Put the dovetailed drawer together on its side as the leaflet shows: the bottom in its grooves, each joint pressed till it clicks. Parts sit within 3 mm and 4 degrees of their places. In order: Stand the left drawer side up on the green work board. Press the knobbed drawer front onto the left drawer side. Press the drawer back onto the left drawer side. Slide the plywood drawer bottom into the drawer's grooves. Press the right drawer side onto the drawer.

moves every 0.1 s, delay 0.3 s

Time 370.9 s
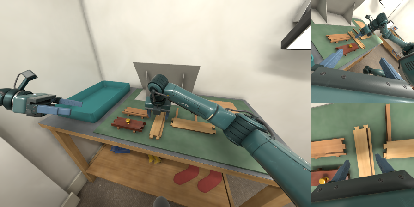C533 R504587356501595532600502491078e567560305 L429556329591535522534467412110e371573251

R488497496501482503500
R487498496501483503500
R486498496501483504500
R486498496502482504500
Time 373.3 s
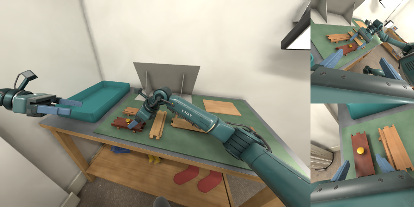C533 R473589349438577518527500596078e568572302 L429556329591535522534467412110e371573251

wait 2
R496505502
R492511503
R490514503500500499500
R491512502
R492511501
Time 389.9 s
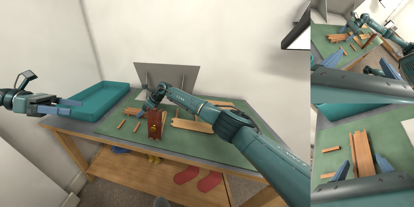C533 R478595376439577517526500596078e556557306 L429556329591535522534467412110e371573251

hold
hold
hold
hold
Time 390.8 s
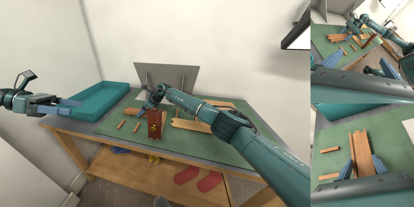C533 R477595376439577517526500596057e556557306 L429556329591535522534467412110e371573251

R503489502510494494500
R505491502513493492500
R507490502514493491500
R508490502514492490500
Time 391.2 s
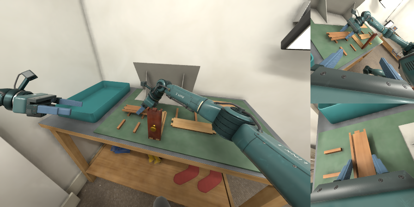C533 R478590376440578519525496597057e557554307 L429556329591535522534467412110e371573251

R509490502513491490500
R510489502513491489500
R510489503513492489500
R511489503512492488500
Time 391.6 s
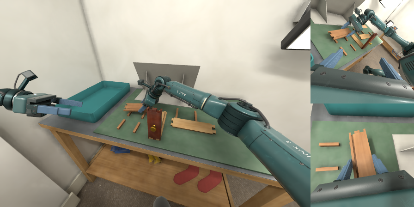C533 R481585377449581530510471595057e561549307 L429556329591535522534467412110e371573251

R513489503512491488500
R513489502511491488500
R513489502511491487500
R513489502511491487500
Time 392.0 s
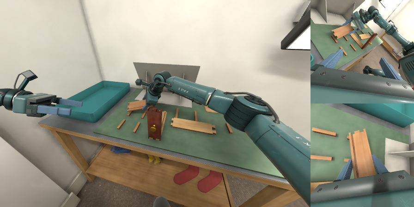C533 R486580379460583539491454588057e564544307 L429556329591535522534467412110e371573251

R514490502510492487500
R515490503509492486500
R515490503509491485500
R514490502509491486500
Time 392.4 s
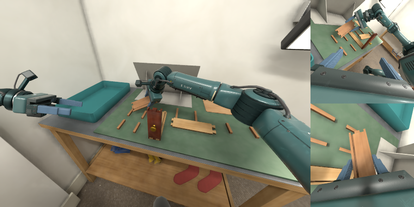C533 R491576379469582547472445578057e566540307 L429556329591535522534467412110e371573251

R514491502509492485500
R515492503508492485500
R514492503507492485500
R514493502507492484500
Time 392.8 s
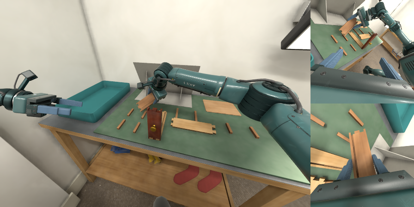C533 R498571381481581556448443564057e569533306 L429556329591535522534467412110e371573251

R513493501506492484500
R513494502506493484500
R512495502506493484500
R511497502505493483500
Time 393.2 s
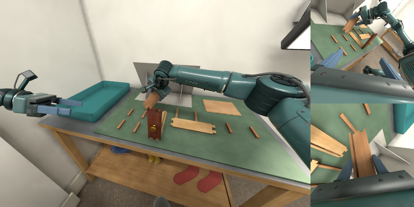C533 R504568381492578562431451552057e570530305 L429556329591535522534467412110e371573251

R511497502504493483500
R510498501504493483500
R509499501504493483500
R507501501503494483500
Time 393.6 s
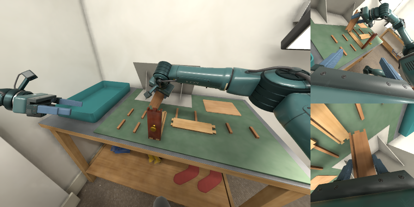C533 R509566382504573568415466541057e570526304 L429556329591535522534467412110e371573251

R506502501502495484500
R505504501502496488500
R504506500501497493500
R502505500500499497500
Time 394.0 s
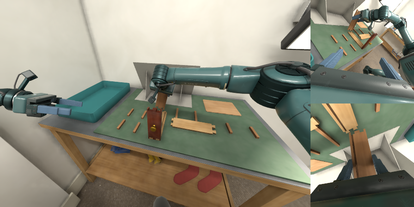C533 R513566383515567572406488531057e568523304 L429556329591535522534467412110e371573251

R501502500500500499500
hold
R500499500
hold
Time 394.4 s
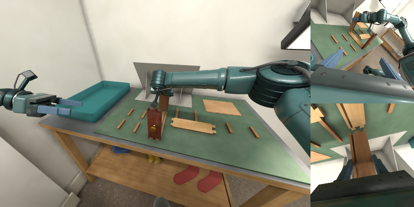C533 R515568383520564574404500527057e567523304 L429556329591535522534467412110e371573251

hold
hold
R497503499
R494507498500500499500
R495507498
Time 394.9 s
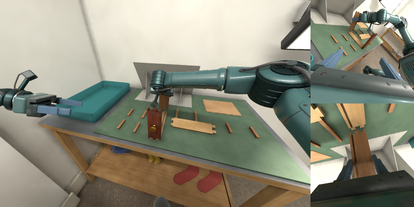C533 R515568383520564574404500527057e567523304 L429556329591535522534467412110e371573251

R498505499
R500504499
R500504499
R500502499
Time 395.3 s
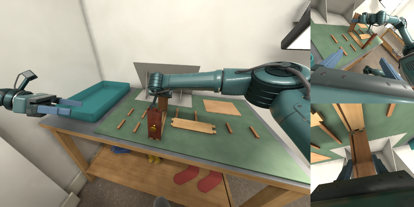C533 R513570383521564574404501527057e565524304 L429556329591535522534467412110e371573251

R500501499
R500502499
R500503499
R500504500
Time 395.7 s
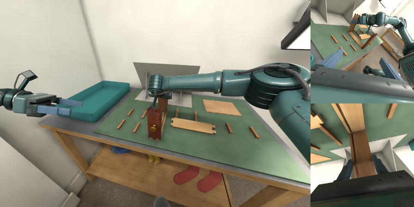C533 R513571382521564574404501527057e565524304 L429556329591535522534467412110e371573251

R500504500
R500504500
R500503500
hold
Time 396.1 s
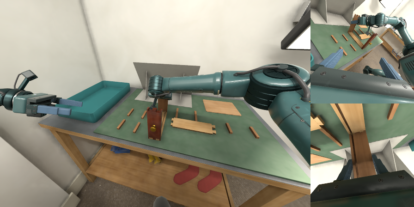C533 R513573382521564574404501527057e565525304 L429556329591535522534467412110e371573251

hold
R500506500499500501500
R500509500498500501500
R500512500497500501500
R499515500
R499517500496499501500
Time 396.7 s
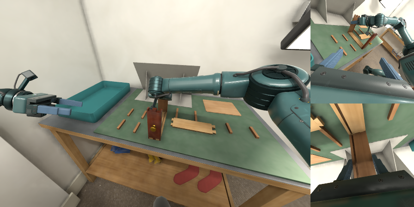C533 R513573382521564574404500527057e565525305 L429556329591535522534467412110e371573251

R500517500
hold
hold
R500512500497500500500
